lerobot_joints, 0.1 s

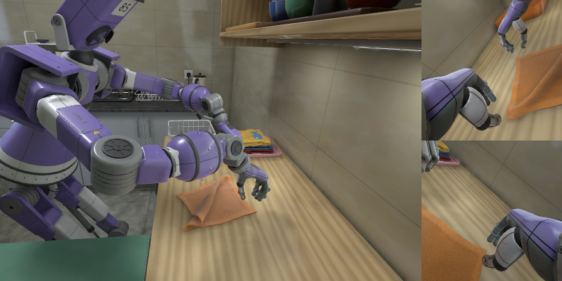R joints 90 43 -72 83 59 -52 24, 626 -171 68, -1 3 -100, 94 33 0, 27, tips 15 25 124, 21 67 125, 4 68 125, -13 68 122. L joints 95 37 -78 92 64 -53 18, 582 59 97, -1 -3 -100, -78 62 -1, 26, tips 15 -26 124, 21 -67 125, 4 -67 125, -13 -69 121. Torso joints 428. Base. Camera 451 -825 528, 6 92 -38, 100 -5 4
{"right_j1.pos": 89.7, "right_j2.pos": 42.5, "right_j3.pos": -72.4, "right_j4.pos": 83.3, "right_j5.pos": 58.6, "right_j6.pos": -51.5, "right_j7.pos": 24.3, "right_grip.pos": 28, "right_thumb_x.pos": 15.2, "right_thumb_y.pos": 25.4, "right_thumb_z.pos": 124.0, "right_index_x.pos": 21.0, "right_index_y.pos": 67.5, "right_index_z.pos": 125.5, "right_middle_x.pos": 3.9, "right_middle_y.pos": 67.8, "right_middle_z.pos": 125.4, "right_ring_x.pos": -12.5, "right_ring_y.pos": 68.3, "right_ring_z.pos": 121.8, "left_j1.pos": 95.0, "left_j2.pos": 36.6, "left_j3.pos": -77.7, "left_j4.pos": 91.6, "left_j5.pos": 63.7, "left_j6.pos": -53.1, "left_j7.pos": 18.4, "left_grip.pos": 27, "left_thumb_x.pos": 14.9, "left_thumb_y.pos": -26.3, "left_thumb_z.pos": 123.9, "left_index_x.pos": 20.9, "left_index_y.pos": -67.3, "left_index_z.pos": 125.0, "left_middle_x.pos": 3.8, "left_middle_y.pos": -67.4, "left_middle_z.pos": 125.5, "left_ring_x.pos": -12.6, "left_ring_y.pos": -68.6, "left_ring_z.pos": 121.3, "t1.pos": 427.9, "forward.pos": 0.0, "left.pos": 0.0, "turn_left.pos": 0.0}

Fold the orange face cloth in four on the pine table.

{"right_j1.pos": 89.0, "right_j2.pos": 41.7, "right_j3.pos": -72.6, "right_j4.pos": 82.1, "right_j5.pos": 57.7, "right_j6.pos": -50.5, "right_j7.pos": 23.8, "right_grip.pos": 28, "right_thumb_x.pos": 15.4, "right_thumb_y.pos": 25.3, "right_thumb_z.pos": 124.0, "right_index_x.pos": 21.0, "right_index_y.pos": 67.6, "right_index_z.pos": 124.6, "right_middle_x.pos": 3.8, "right_middle_y.pos": 67.5, "right_middle_z.pos": 125.0, "right_ring_x.pos": -12.6, "right_ring_y.pos": 68.3, "right_ring_z.pos": 121.8, "left_j1.pos": 94.9, "left_j2.pos": 35.4, "left_j3.pos": -77.9, "left_j4.pos": 87.9, "left_j5.pos": 70.7, "left_j6.pos": -51.2, "left_j7.pos": 5.5, "left_grip.pos": 27, "left_thumb_x.pos": 14.9, "left_thumb_y.pos": -26.7, "left_thumb_z.pos": 124.0, "left_index_x.pos": 20.9, "left_index_y.pos": -66.9, "left_index_z.pos": 124.9, "left_middle_x.pos": 3.8, "left_middle_y.pos": -66.8, "left_middle_z.pos": 125.0, "left_ring_x.pos": -12.5, "left_ring_y.pos": -69.3, "left_ring_z.pos": 122.0, "t1.pos": 427.9, "forward.pos": 0.0, "left.pos": 0.0, "turn_left.pos": 0.0}
